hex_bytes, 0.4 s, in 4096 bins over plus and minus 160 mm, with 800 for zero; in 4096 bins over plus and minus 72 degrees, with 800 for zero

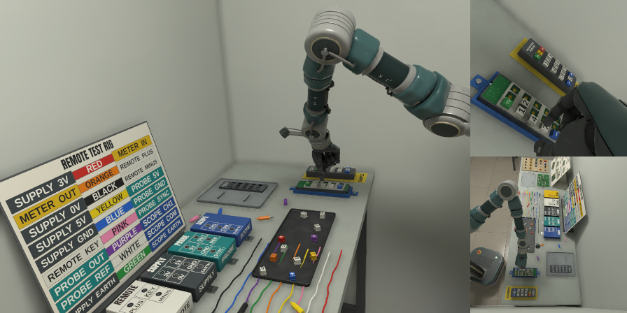R 244 479 1160, 5 100 -4, 43 2 90, 11, tips 15 29 125, 15 65 126, 6 44 74, -10 40 66, -21 39 59. Base. Camera 561, -3 32 95, 100 10 0

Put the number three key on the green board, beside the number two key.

7292E582A7E88357C6E35800800800800800800800800800800800800800800800800800800
